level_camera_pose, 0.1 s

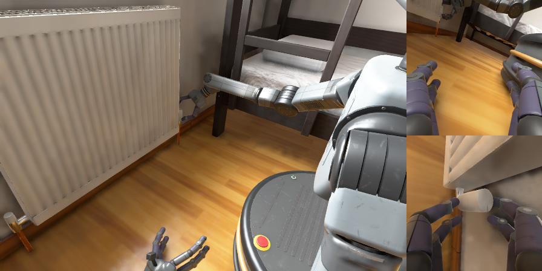R -89 645 1189, -71 70 -6, -66 -64 39, 60, tips 23 -40 176, 22 40 176, -22 39 176, -22 -38 176. L -19 771 467, 45 7 89, 84 -37 -39, 151, tips 22 88 176, 22 -88 176, -22 -88 176, -22 88 176. Camera 862, 4 56 83, 100 -7 0
R478661547429570494434436539060t500500500i500500500m500500500r500500500 L495693367545507589584463461151t500500500i500500500m500500500r500500500

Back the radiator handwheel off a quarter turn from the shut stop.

R477661547429569489432436535059t499500500m500501500
